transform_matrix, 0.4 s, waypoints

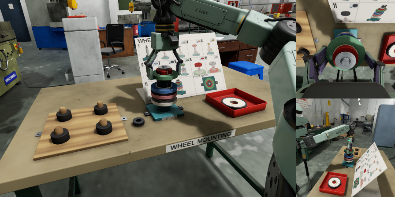R 747 -96 149, -1 0 -100, -17 -99 0, 99. Base. Camera 188 247 359, 81 -40 -42, -45 -89 -3
matrix: 0.985 -0.171 -0.005 0.747 -0.171 -0.985 0.003 -0.096 -0.005 -0.002 -1.000 0.149; gripper: 0.099
base: 0.000 0.000 0.000

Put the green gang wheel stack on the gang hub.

matrix: 0.985 -0.171 -0.006 0.746 -0.171 -0.985 0.004 -0.095 -0.006 -0.003 -1.000 0.143; gripper: 0.090
